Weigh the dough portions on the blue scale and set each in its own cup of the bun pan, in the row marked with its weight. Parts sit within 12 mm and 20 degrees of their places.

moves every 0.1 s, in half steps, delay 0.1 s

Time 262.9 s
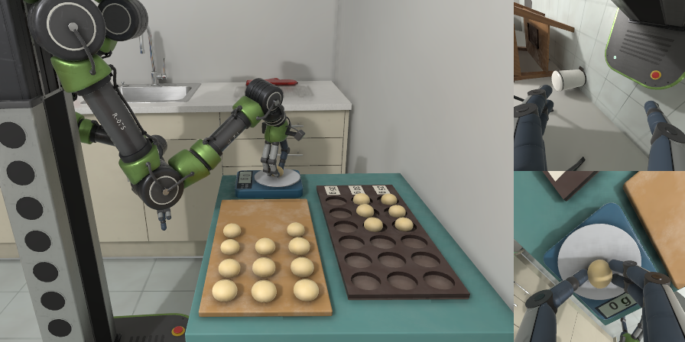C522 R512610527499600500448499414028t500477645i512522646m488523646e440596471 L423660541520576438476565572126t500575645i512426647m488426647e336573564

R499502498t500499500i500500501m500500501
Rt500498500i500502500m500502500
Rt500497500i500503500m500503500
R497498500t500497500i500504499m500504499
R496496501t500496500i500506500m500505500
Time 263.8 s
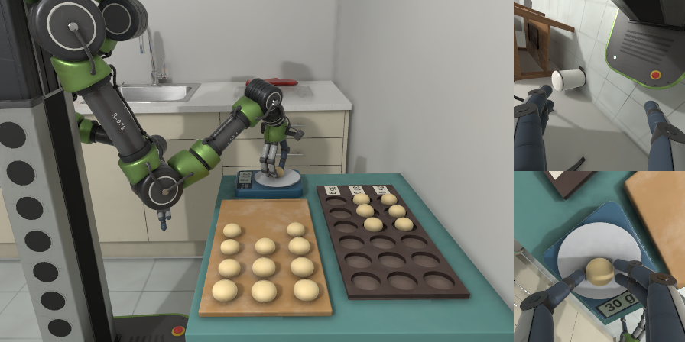C522 R512611527499600500448499414044t500469645i512529646m488530646e440596471 L423660541520576438476565572126t500575645i512426647m488426647e336573564

Rt500499500
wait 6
Rt500505500i500496500m500495500
hold
Rt500505500
Rt500505500i500496500m500495500
Rt500499500i500496500m500501500
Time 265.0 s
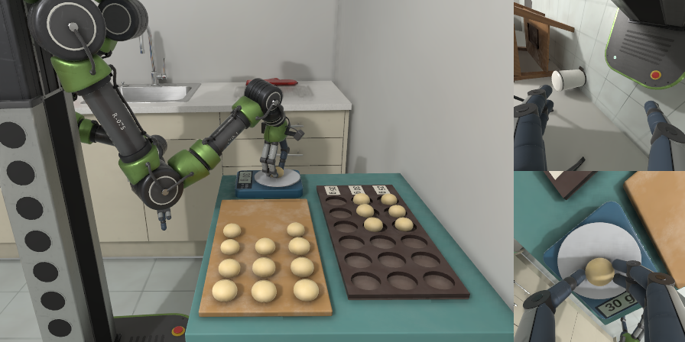C522 R512611527499600500448499414036t500473646i512526646m488526647e440596471 L423660541520576438476565572126t500575645i512426647m488426647e336573564

Rt500502499i500499500m500499499
R497500500t500505498i500498499m500496499
Rt500509498i500496499m500494499
R500494497t500506499i500497499m500496499
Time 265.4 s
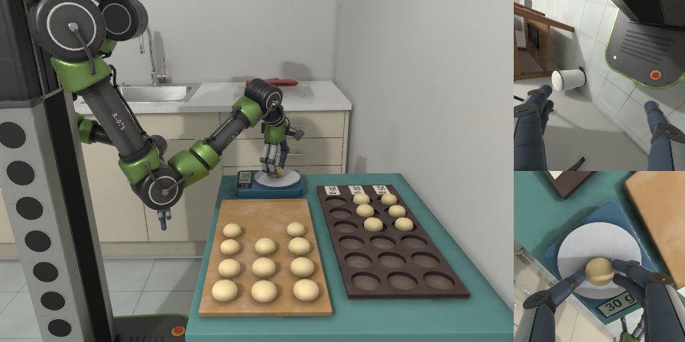C522 R512611527499600500448499414034t500474645i512526646m488525646e440596471 L423660541520576438476565572126t500575645i512426647m488426647e336573564

R504482492i500496499m500495499
R517472473
R533470446t500505499i500495499
R551474421m500495499
